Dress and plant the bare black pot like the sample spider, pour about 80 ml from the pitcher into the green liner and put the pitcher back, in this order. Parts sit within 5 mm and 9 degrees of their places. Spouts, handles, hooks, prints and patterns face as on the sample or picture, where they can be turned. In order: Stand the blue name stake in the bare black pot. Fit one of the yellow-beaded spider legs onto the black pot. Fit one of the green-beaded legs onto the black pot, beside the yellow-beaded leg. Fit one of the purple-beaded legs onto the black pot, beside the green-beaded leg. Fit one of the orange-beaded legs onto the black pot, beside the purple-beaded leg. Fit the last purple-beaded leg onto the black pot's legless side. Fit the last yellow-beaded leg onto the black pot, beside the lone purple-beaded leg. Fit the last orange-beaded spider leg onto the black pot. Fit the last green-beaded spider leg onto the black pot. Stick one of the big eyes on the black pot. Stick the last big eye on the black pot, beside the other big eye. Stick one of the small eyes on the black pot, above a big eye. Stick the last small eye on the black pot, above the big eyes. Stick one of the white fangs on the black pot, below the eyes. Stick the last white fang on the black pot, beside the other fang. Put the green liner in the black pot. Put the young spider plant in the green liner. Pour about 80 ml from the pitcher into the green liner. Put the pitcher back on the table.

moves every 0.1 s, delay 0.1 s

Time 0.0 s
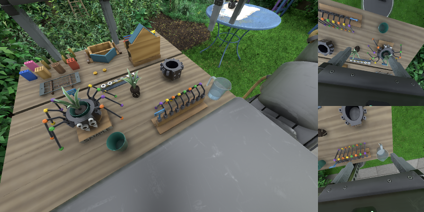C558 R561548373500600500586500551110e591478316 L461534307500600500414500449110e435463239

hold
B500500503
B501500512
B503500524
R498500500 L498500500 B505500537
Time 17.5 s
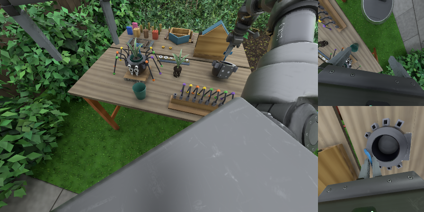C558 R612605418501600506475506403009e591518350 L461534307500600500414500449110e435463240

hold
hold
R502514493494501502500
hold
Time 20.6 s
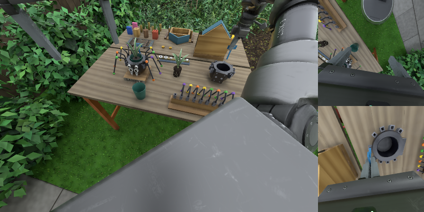C558 R612595416499600501472501404003e589515349 L461534307500600500414500449110e435463239

R502502501502508506500
R501502501502509505500
R501503500501509505500
R501502501501507504500
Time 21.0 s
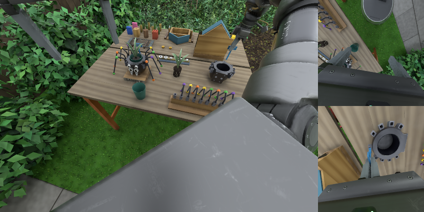C558 R613597417492600504462501407003e593517348 L461534307500600500414500449110e435463239

R502506500501504503500
R501508500
R500507500
hold
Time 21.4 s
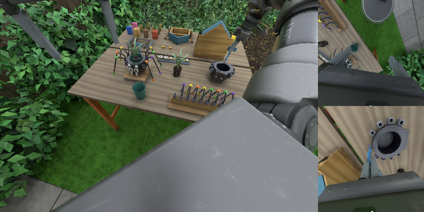C558 R614598417488599506456500410003e596519348 L461534307500600500414500449110e435463239

hold
R499499500500501500500
hold
hold
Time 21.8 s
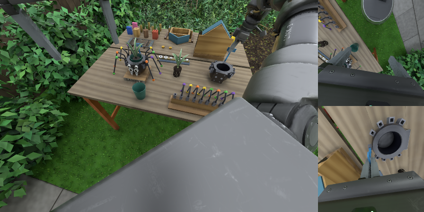C558 R614599417488599506456500410003e596519348 L461534307500600500414500449110e435463239

hold
R499504499
R499508499
R499514499
R499516500
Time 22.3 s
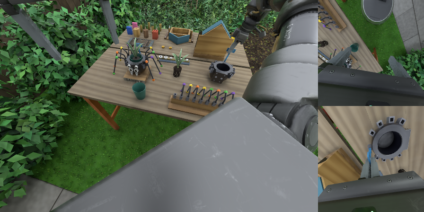C558 R613601417488599506455500410003e596520348 L461534307500600500414500449110e435463239

R500517500
R500515500
hold
R499504499
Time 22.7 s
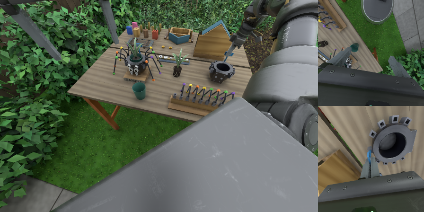C558 R613607417488599506455500410003e597523348 L461534307500600500414500449110e435463239

hold
hold
R500504500500500501513
hold
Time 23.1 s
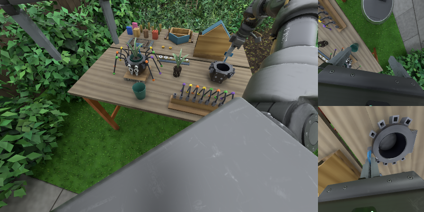C558 R613607417488599506455500410003e597523349 L461534307500600500414500449110e435463240

hold
hold
hold
hold
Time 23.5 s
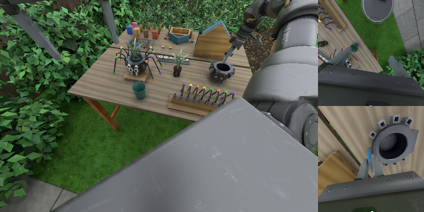C558 R613608417488599506456500410016e597523348 L461534307500600500414500449110e435463239

R500496499
R501492499
R502485499
R502477499
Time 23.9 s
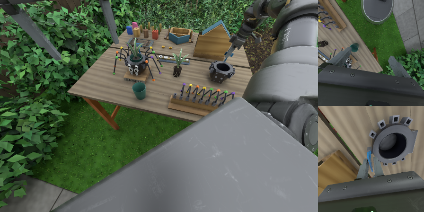C558 R614607417488599506455500410016e597523348 L461534307500600500414500449110e435463239

R502471498
R501467498
R501471499
R501478500
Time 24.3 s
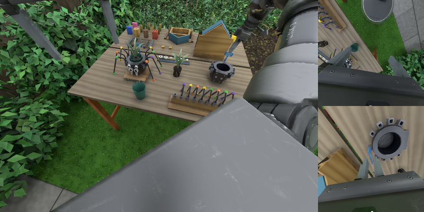C558 R614597416488599507456500410016e596517346 L461534307500600500414500449110e435463239

R500488500e495498502
R500494500
hold
hold
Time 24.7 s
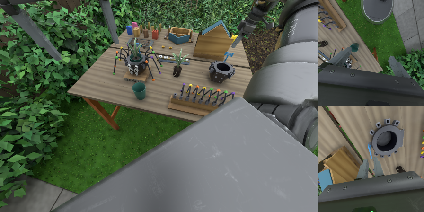C558 R614590416488599506456500410016e595515346 L461534307500600500414500449110e435463239

hold
hold
hold
B501500499
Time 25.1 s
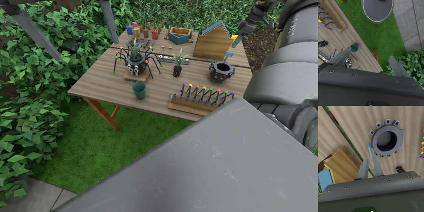C558 R615590416488599506456500410016e595515347 L461534307500600500414500449110e435463239

B505500493
B510500482
B516500469
R501502501 L501501502 B523499458
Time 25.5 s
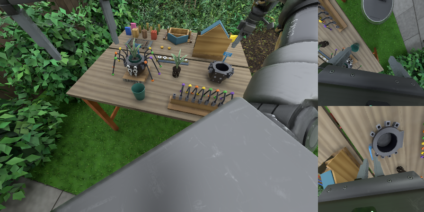C558 R614590417488599507456500410016e595515347 L461533307500600500414500449110e435463240

R502502500 B529499448
R502501500 B533498440
R501500500 L500500501 B537498432
R501500499500501500500 B540497426
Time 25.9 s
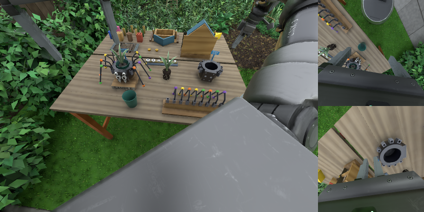C558 R615591416488599506456500410016e597515346 L461534307500600500414500449110e434463243

R501500500 B543497423
L501500500 B545496418
B546496418
B546496418
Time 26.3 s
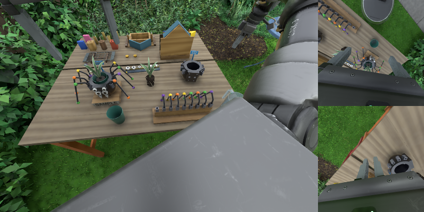C558 R615590416488599506455500411016e595515346 L461534307500600500414500449110e435463239

B545497422
B543497423
B539497428
B536497434
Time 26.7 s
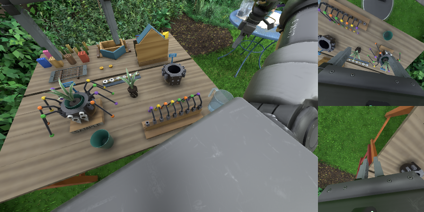C558 R615590416488599506455500411016e598515345 L461534307500600500414500449110e435463243

B532498444
B527498454
R498499499 B521499462
R498499499 B515499472
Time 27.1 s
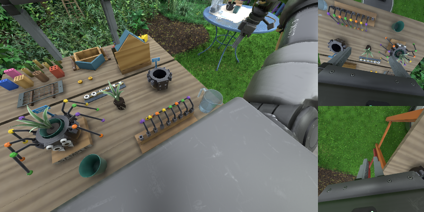C558 R615591416488599506455500411016e595515346 L461534307500600500414500449110e435463239

R498499499 L499499498 B509499483
R498498500 B504499491
B501499490
L499500498 B501499480
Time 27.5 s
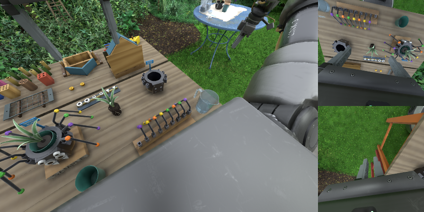C558 R615591416488599506455500411016e595515346 L461534307500600500414500449110e435463239

R502500498 L500500499 B503499465
B505499453
R504502499 B506499443
L502500501 B506499436
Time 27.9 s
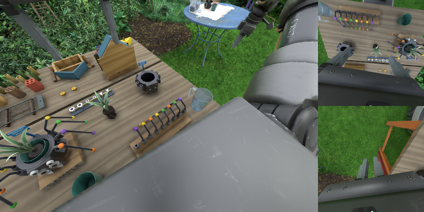C558 R615590416488599506455500411016e595515347 L461534307500600500414500449110e435463239

B507499429
R500498499 B508499425
R501499499 B508499422
B507499420
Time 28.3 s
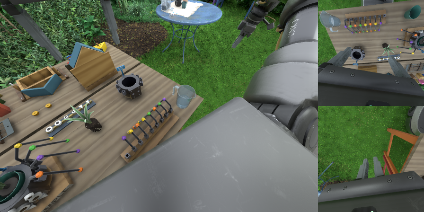C558 R615590416488599506455500411016e595515346 L461534307500600500414500449110e435463239

B507498422
B507498425
B507499432
B506499439
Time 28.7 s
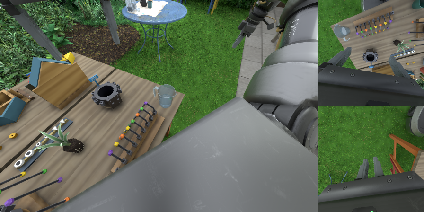C558 R615591416488599506455500411016e595515346 L461534307500600500414500449110e435463239

R498499500 B504499449
R498499500 B503499459
R498499500 B502499471
B501499483
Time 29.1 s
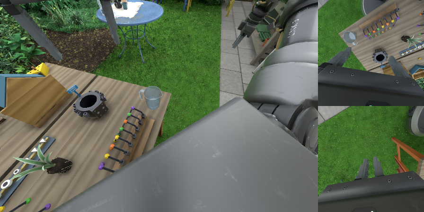C558 R615591416488599506455500411016e595515346 L461534307500600500414500449110e435463239

R497499501 L497500499
R497499501 L497500499
hold
hold
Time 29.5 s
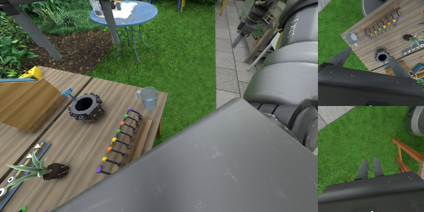C558 R614590416488599506455500411016e595515346 L461534307500600500414500449110e435463239

hold
hold
hold
hold
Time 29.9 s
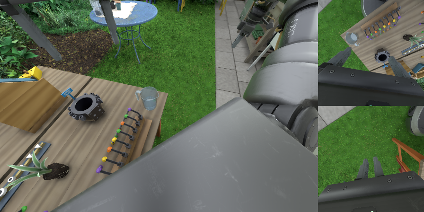C558 R614591416488599506455500411016e594515346 L461534307500600500414500449110e435463239

R498497496 L499503498500498500460 B500500500
R496494492 L500506497500495500460
R493489485 L500511494500491500460
R490484478 L499514493500487500460
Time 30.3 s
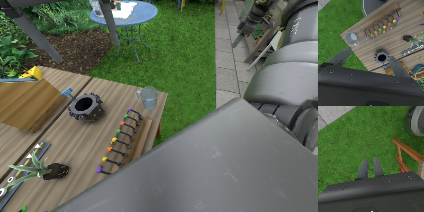C558 R614590415488599506455500411016e595513345 L461535306500600500416500446106e434463239

R487479470 L499518491499483500460
R486477466 L499519491499480500460
R487478468 L501520491499479500461
R489482473 L501519492499479500500
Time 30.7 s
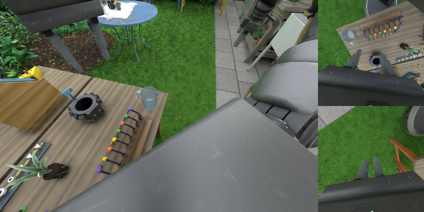C558 R609583405488599507455501411016e601502335 L461541303500600499429499430049e429465242

R492487481 L501519492499479500500
R494492487 L501520492499479500500
R497496494 L501520492500479500500
L501521493500479501500
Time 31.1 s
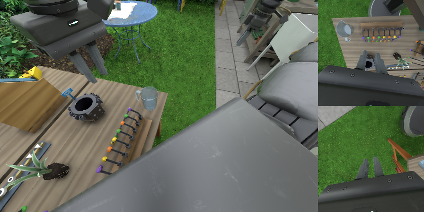C558 R606577397488599507455501411016e605496327 L461549300500600498452498412024e423467245

L501520493499478501500
R500500500 L502520493499479500500
L503519492499479500500
L502519492500479500500
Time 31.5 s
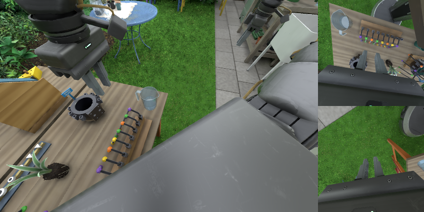C558 R606577396488599506455500411016e605496326 L462557297500600497479497402024e418471250

L502519493500478500500
L502519493499478500500
L503518494499479501500
L503517494499479501500
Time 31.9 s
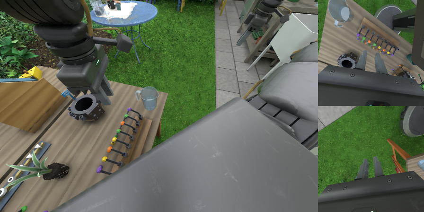C558 R606577396488599506455500411016e605496326 L463564295501600497508497400024e415475255

L503517494499479501500e498507509
L502516494499479500500
L502516494500479500500
L503515494500479500500
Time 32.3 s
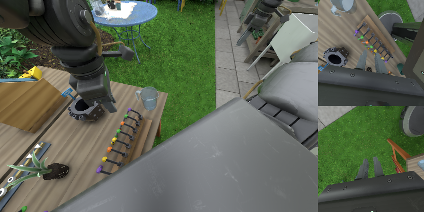C558 R606577396488599506455500411016e605496326 L464570293501600496532496406024e414478258

L503514494500479501500
L503513495499479501500
L502513495499479501500
L502513495500479500500
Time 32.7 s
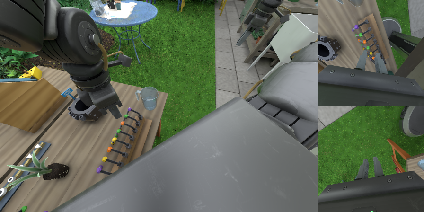C558 R606577396488599506455500411016e605496326 L465577290501600496561496421024e413482262

L502513494500479501500
L502512494500479501500e501505506
L502511495499479501500e501505505
L502510495499478500500e499505505
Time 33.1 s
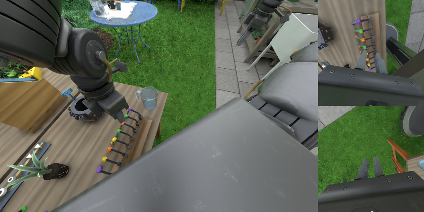C558 R606577396488599506455500411016e605496326 L466581288502600496579496438024e413485265

L501510495499478500500
L501510495500479500500
L501510495500479501500
L501509494500479501500
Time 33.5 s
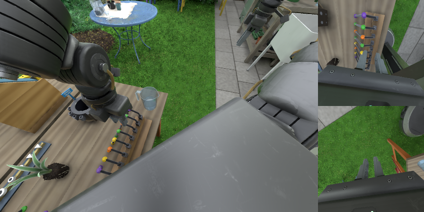C558 R606577396488599506455500411016e605496326 L466586286503600495594496467024e412487268

L501508494500479501500
L501508494500479501500
L500508495499479501500
L500508495499479500500
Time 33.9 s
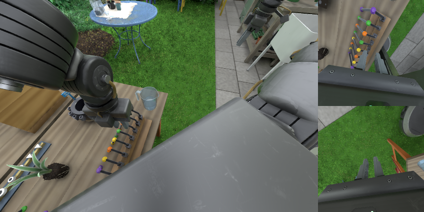C558 R606577396488599506455500411016e605496326 L467589285503600496600497492024e412490270

L500508495500479500500e500503502
L500507494500479501500
L500507494500479501500
L500506494500479501500
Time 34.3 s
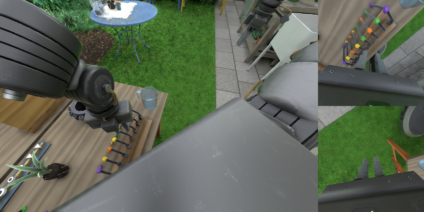C558 R606577396488599506455500411016e605496326 L467593282503600496597498524024e412491271

L499507494500479500500
L499506494500479500500
L499506494499479500500
L499505494500479501500
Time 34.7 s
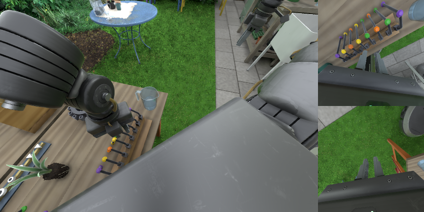C558 R606577396488599506455500411016e605496326 L467595280504600497586498551024e411493272

L499506495500479501500
L498506495500479501500e502500501
L498506495500478500500e502500500
L498505494500479500500
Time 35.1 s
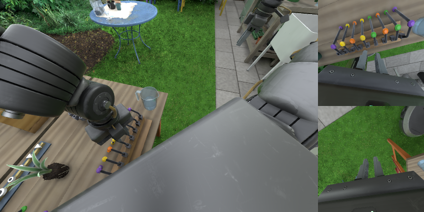C558 R606577396488599506455500411016e605496326 L466598278503600498568499573024e412494273

L498505494500479500500
L498506494499480501500
L498506494500481501500
L499506495500483500500
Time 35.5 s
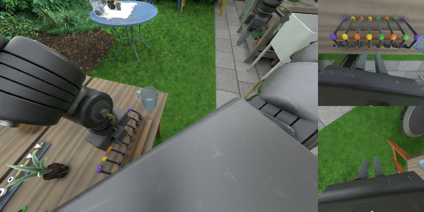C558 R606577396488599506455500411016e605496326 L466600276504600498545500589024e412494274

L499506496500488500500
L499506497500492500500
hold
hold
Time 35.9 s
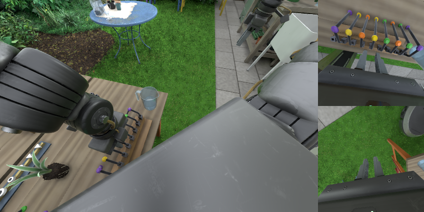C558 R606577396488599506455500411016e605496326 L465602274503600499528500596024e413495275

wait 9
R500499499
hold
hold
hold
R500500500 L500506500
L500513501
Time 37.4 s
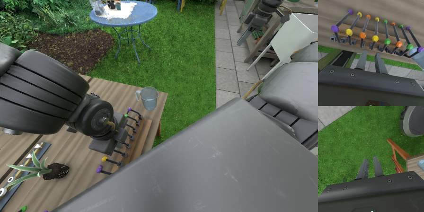C558 R606576396488599506455500411016e605495326 L465602274503600499527500596024e413495275

L500522501
L500527502
L500526501e507521516
L500520500e506515511
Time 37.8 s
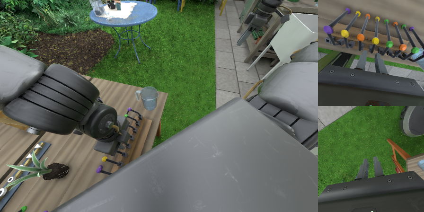C558 R606577396488599506455500411016e605496326 L465610275503600499527500596024e414502280

L500510499500500500500
hold
hold
L500500500500500500476
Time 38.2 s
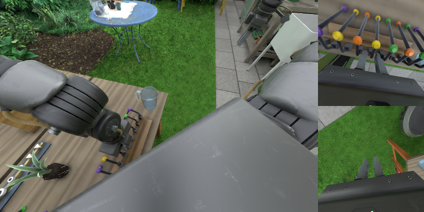C558 R606576396488599506455500411016e605495326 L465615275503600499527500596024e416506283

hold
hold
hold
hold
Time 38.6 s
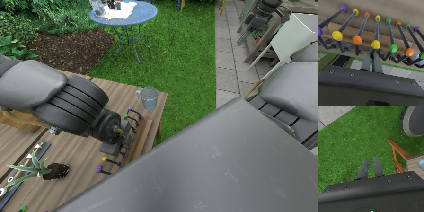C558 R606576396488599506455500411016e605495326 L465615275503600499527500596007e416506283

hold
L500496500
L500491500
L499484500
L499479500
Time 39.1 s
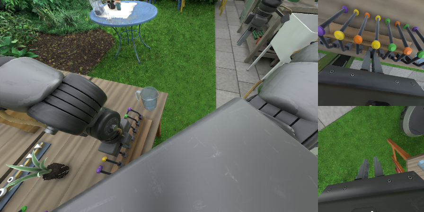C558 R606576396488599506455500411016e605495326 L465613275503600499527500596007e416505282

L494476502500502501500
L487474507501506502500
L477473513501511503500
L469471519501516503500
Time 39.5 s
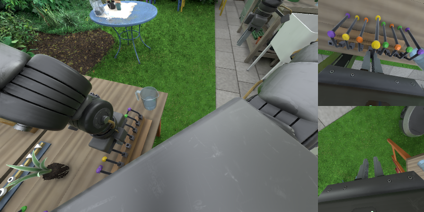C558 R606576396488599506455500411016e605495326 L462603276502600500532500595007e412497276

L463471524501518504500e474481471
L459472530501519504500e477483472
L458476534501518504500
L458481537500518503500
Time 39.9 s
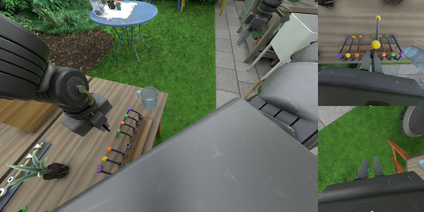C558 R606576396488599506455500411016e605496326 L448592287497600501554501584007e402490265

L458487539500517503500
L458492542500516502500e492502496
L459497543500515502500
L461501544501515502500
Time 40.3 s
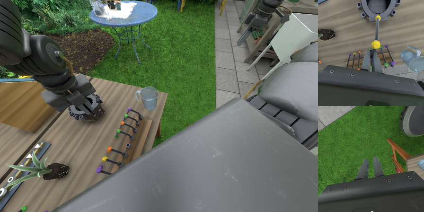C558 R606577396488599506455500411016e605496326 L431588302495600501571503571007e396490261

L462506544500515501500
L462510546500514500500
L463513545500514500500
L464516544500513500500
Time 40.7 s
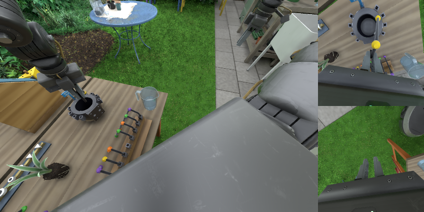C558 R606577396488599507455500411016e605496326 L418589317494600501582504558007e395495265

L464518543500513499500e504528524
L464521542499513498500e501539527
L467524538499513497500e500544527
L472525531499511497500e504541524
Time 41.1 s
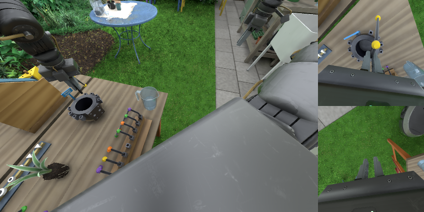C558 R606577396488599507455500411016e605496326 L402596335497600501591502540007e396505273

L479523523500508498500e505533519
L488519513500505499500e504524513
L496513506e501515507
hold
